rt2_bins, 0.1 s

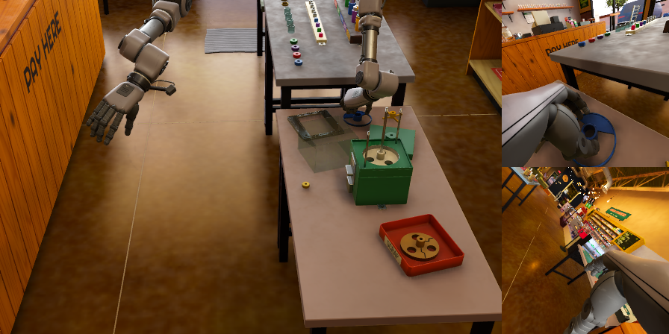R 685 -275 284, 31 -29 -90, 92 -15 37, 96, tips 15 -12 123, 26 105 124, 5 106 125, -16 106 122, -40 102 103. L 1 318 41, -39 10 -91, 25 97 0, 47, tips 15 -16 124, 23 -78 125, 5 -77 125, -11 -40 66, -27 -38 59. Base. Camera 1970 385 1179, -79 -18 -58, -22 98 -1

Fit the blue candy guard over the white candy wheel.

0 128 128 128 128 128 128 0 128 128 128 128 128 128 128 128 128 128 128 128 128 128 128 128 128 124 128 128 128 151 128 125 128 128 130 128 128 130 128 128 128 128 128 128 128 128 128 128
